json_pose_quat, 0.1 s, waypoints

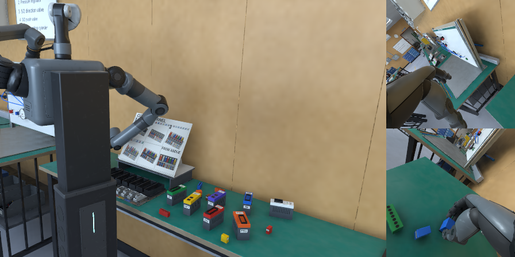R 407 -336 36, -1 1 -100, 100 5 -1, 25, tips 17 24 124, 25 67 125, 6 66 125, -13 40 66. L 605 -52 551, 0 0 -100, -100 0 0, 96, tips 17 13 122, 29 -106 123, 6 -107 125, -18 -107 121. Base. Camera -1193 458 694, 70 -67 -24, -68 -73 4
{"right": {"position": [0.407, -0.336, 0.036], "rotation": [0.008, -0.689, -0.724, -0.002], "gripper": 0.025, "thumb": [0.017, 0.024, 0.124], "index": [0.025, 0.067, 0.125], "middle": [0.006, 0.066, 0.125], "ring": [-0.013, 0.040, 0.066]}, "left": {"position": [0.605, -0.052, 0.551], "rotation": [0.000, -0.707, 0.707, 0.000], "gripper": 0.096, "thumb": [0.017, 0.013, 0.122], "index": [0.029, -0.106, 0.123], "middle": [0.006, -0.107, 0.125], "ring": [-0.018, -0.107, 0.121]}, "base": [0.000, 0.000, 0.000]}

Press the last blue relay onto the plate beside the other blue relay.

{"right": {"position": [0.407, -0.335, 0.042], "rotation": [0.008, -0.689, -0.725, -0.002], "gripper": 0.008, "thumb": [0.018, 0.046, 0.117], "index": [0.025, 0.059, 0.122], "middle": [0.006, 0.055, 0.121], "ring": [-0.013, 0.040, 0.064]}, "left": {"position": [0.605, -0.051, 0.551]}}
